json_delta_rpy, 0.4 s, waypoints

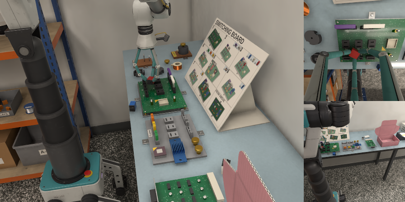R 458 -2 50, 0 0 -100, -50 -86 0, 29, tips 0 -20 199, 19 11 199, -17 11 199. Base. Camera 388 -1090 616, 5 84 -53, 99 -12 -9

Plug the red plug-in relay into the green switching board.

{"arm": {"position": {"x": 18.2, "y": -38.9, "z": 13.3}, "rotation": {"roll": 0.1, "pitch": 0.0, "yaw": 33.8}, "grip": 0.08, "thumb": {"thumb_x": 0.0, "thumb_y": 8.5, "thumb_z": -2.3}, "index": {"index_x": -11.5, "index_y": -6.5, "index_z": -3.7}, "middle": {"middle_x": 10.9, "middle_y": -5.7, "middle_z": -3.3}}, "base": {"forward": 0.0, "left": -0.1, "turn_left": 0.0}}
